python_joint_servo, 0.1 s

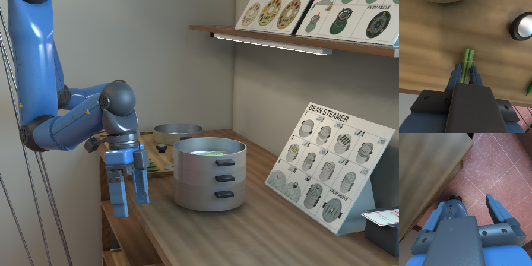R joints 60 -4 123 0 -108 -24, 251 -515 151, 9 -15 -98, -60 -80 7, 94. L joints 38 9 85 6 -86 -38, 443 470 27, 17 -1 -98, 0 -100 1, 24. Torso joints 772. Base. Camera 39 -1585 559, 31 92 -23, 95 -32 1
right.servo_j([1.052, -0.077, 2.144, -0.002, -1.890, -0.413])
right.gripper.move(0.094)
left.servo_j([0.668, 0.158, 1.475, 0.112, -1.500, -0.671])
left.gripper.move(0.024)
torso.move(0.772)
base.move(0.000, 0.000, 0.000)

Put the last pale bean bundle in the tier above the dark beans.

left.servo_j([0.667, 0.157, 1.486, 0.112, -1.509, -0.669])
left.gripper.move(0.022)
